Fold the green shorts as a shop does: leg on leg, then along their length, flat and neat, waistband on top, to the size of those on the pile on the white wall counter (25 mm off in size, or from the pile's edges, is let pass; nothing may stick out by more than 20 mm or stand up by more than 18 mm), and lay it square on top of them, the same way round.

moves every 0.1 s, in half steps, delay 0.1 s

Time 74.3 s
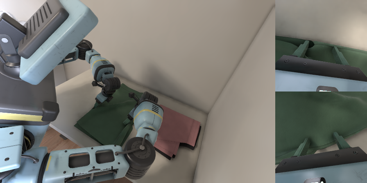C537 R508662398463590521550500587078e514607310 L461662425465591523550497586078e430594467

hold
hold
hold
R501502503500498500494 L499504502500500500494
hold
hold
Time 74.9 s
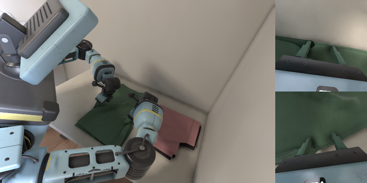C537 R508662398463590521550500586065e514607310 L461662425465591523550497586065e430594467

R500502500
R500502500500502500494 L500504500500500500494
hold
hold
hold
R500502500500500500494 L499504502500500500494
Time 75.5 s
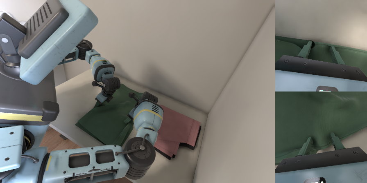C537 R508662398463590522551500586059e514607310 L461662425465591524550497586059e430594467

hold
hold
L500504500
R502502501500500500494 L500504500500500500493
hold
hold
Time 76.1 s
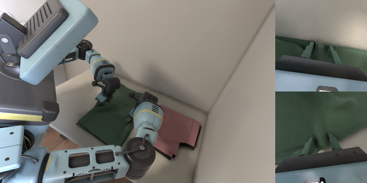C537 R508662398463590522551500586048e514607310 L461662425465591524550497586047e430594467

R500502500
hold
hold
R500502500500500500494 L499504502499500502494
hold
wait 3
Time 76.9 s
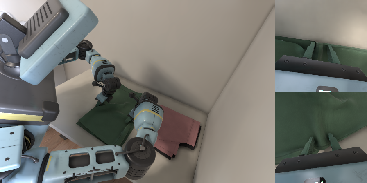C537 R508662398463590522551500586047e514608310 L461662425465590524550497586041e430594467

hold
R502502501500500500493 L500504500500500500494
hold
hold
hold
R500502500500500500494 L498504499498500499494
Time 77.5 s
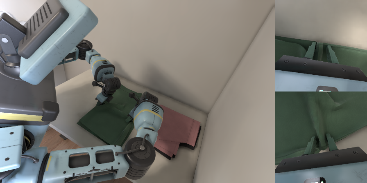C537 R508662398463590522551500586035e514608310 L461662425465590524550497586036e430594467

hold
L499504502499500502500
hold
R500502500498500499494 L500504500500500500493
L500504500500500500500
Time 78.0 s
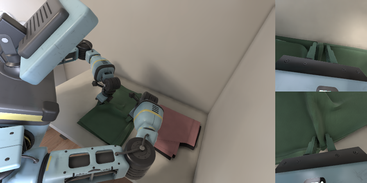C537 R508662398463590522551500586029e514608310 L461662425465591524550497586030e430594467

hold
hold
R500504500500500500494 L497504501500500500494
hold
hold
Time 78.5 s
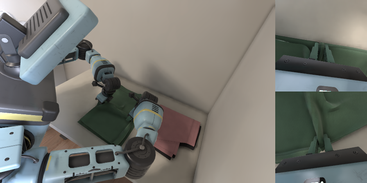C537 R508662398463591521551500586018e514607310 L461662425465591524550497586018e430594467

R500504500500500500493 L500506500499500502493
hold
hold
R502504501500500500495 L501506503500500500494
hold
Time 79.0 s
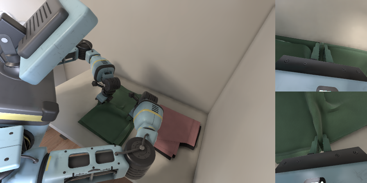C537 R508662398463591521551500586013e514607310 L461662425465590524550497586013e430594467

R502506501500500500495 L499508502500500500495
R502506501500500500495 L499508502497500501495
L499508502497500501495
hold
hold
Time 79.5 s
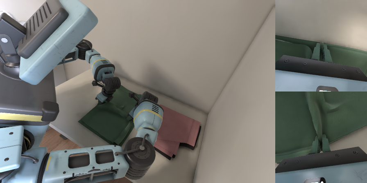C537 R508662398463590522551500586009e514607310 L461661425465591523550497587009e430594467

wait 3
R500498500 L499502502
R502490501 L499494502
R502482501 L497488501e501486498
R500476500 L497480501
R501472498 L500472500
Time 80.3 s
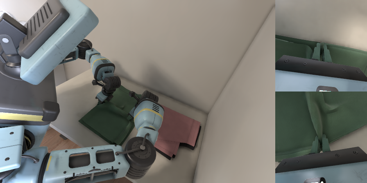C537 R508660398463590522551500586009e514606310 L461660425465591523550498587008e430593467

R501470498 L500468500e502472497
R500466500 L500466500e499458497
R500464500 L500464500e497462498
R502462501 L500464500
R500466500 L499466502
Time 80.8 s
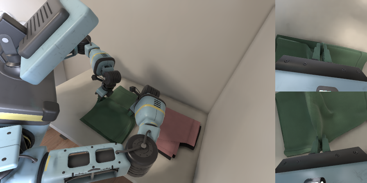C537 R508651398463591522551500586009e514602310 L461651425465591523550497587008e429584467

R500468500 L499466502e497468498
R500468500e502492501 L500468500e498458492
R498472499e502482501 L501472498e499468493
R500478500 L500478500
R500488500 L500488500
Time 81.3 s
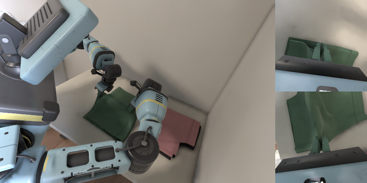C537 R508643398463591522551500586009e515598310 L461642425465591523550498587008e428576466

R500496500
L500500500
hold
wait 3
R500492500 L500492500
R500484500 L502484501
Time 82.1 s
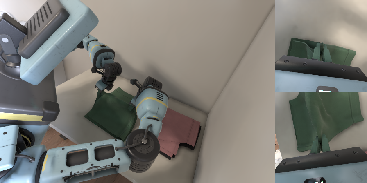C537 R508641398463591522551500586009e515597310 L461641425465591523550498587008e428575466

R502478501 L502478501e497482496
R502476501 L500476500e496476495
R500472500 L500474500e495468493
R500472500 L499472502e495470493
R502470501 L499470502
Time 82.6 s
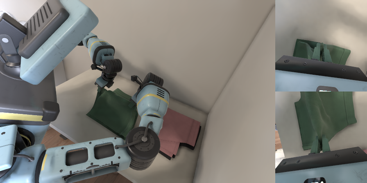C537 R508635398463590522551500586009e515594310 L461635425465591523550498587008e427570465

R502468501 L500468500
R500464500 L502466501499502502500e492472493
R500462500 L501464503e491460488
R500464500 L500464500e490464490
R502462501 L500462500
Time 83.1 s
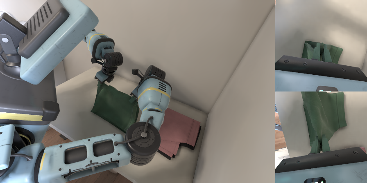C537 R508626398463590522551500586009e514589311 L461626426464591523551498586008e425563464

R502464501 L501462503
R502462501 L501462503
R502462501 L500464500
R502462501 L500462500499500502500
R502462501e494472506 L502464501
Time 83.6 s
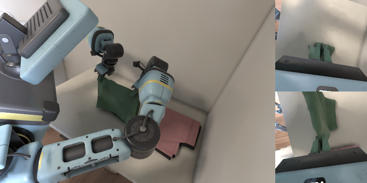C537 R509616399463590522551500586009e513584313 L462616426464591523551498586008e423557462

R500464500 L501464503
R500464500 L499464502
R500468500 L500468500
R502468501 L500470500
R502468501 L500470500
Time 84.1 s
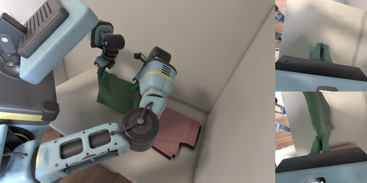C537 R509606399463590522551500586009e512578315 L462606426464591522551499586008e421554461

R500472500 L500472500
R500474500 L499474502499500502500
R502478501 L500478500
R502482501 L502482501
R500488500 L500490500500500500500e495492497
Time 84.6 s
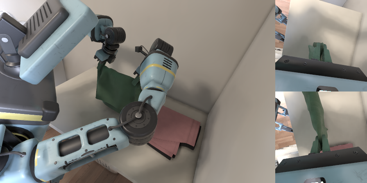C537 R509599399463590522551500586009e510575317 L462599426463590522551500586008e420551460

Le495492497
L500500500
hold
hold
hold
